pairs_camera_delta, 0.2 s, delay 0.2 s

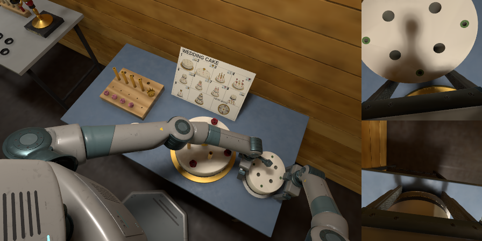R 489 317 1054, -6 40 92, -49 79 -37, 128. L 331 236 1100, 12 49 86, -49 79 -38, 128. Base. Camera 1116, -3 -44 -90

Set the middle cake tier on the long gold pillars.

R: position x=-11 y=-12 z=-6 rotation rx=+3.0 ry=-4.7 rz=+2.2 | L: position x=+8 y=+2 z=-13 rotation rx=-2.4 ry=+4.7 rz=-2.8 | base forward=+0 left=+0 turn_left=+0.0
